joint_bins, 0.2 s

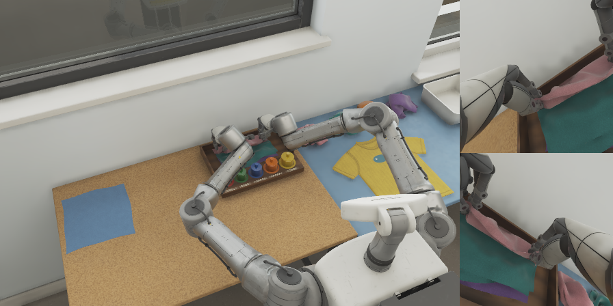R joints 105 33 -119 82 59 -40 97, 833 -53 73, 14 0 -99, 99 0 14, 0, tips 17 44 133, 26 53 136, 3 49 134, -11 49 131. L joints 72 36 -65 78 39 -66 63, 850 123 67, 15 0 -99, -99 0 -15, 0, tips 17 -41 135, 25 -53 135, 9 -55 137, -12 -51 132. Torso joints 562. Base. Camera -309 535 1338, 64 -24 -73, -37 -93 -2

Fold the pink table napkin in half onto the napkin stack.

127 129 128 132 129 127 128 0 128 128 128 128 128 128 128 128 128 128 128 128 127 128 128 130 130 126 128 1 128 128 128 128 128 128 128 128 128 128 128 128 128 128 128 128
